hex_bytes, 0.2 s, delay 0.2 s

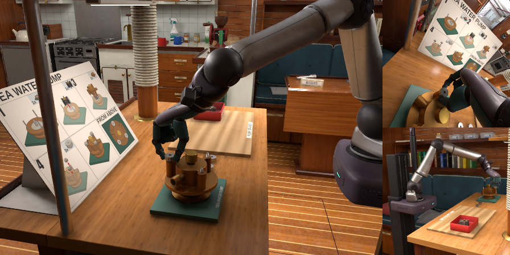R -45 322 666, 0 100 0, -90 0 43, 8, tips 18 31 124, 21 63 125, 7 45 63, -10 43 56, -22 42 51. Base. Camera 432, 0 36 93, 100 -1 0

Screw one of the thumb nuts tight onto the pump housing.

800800800803808A62FFF8008008007FD7ED801800800800800800800800800800800800800
